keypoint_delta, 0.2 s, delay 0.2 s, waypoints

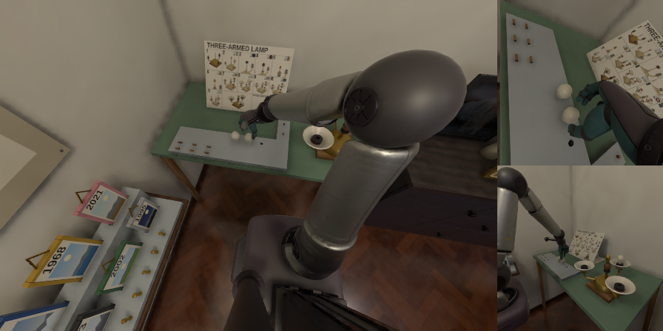R 1 559 489, 0 100 0, -61 0 79, 48, tips 15 15 125, 24 78 125, 6 78 125, -10 40 66, -21 39 60. Base. Camera 1426, 0 87 50, 100 0 0

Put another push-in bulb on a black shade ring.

R501526500493500509505499493t500506500i500495500m500495500r500500500l500500500 B500500500
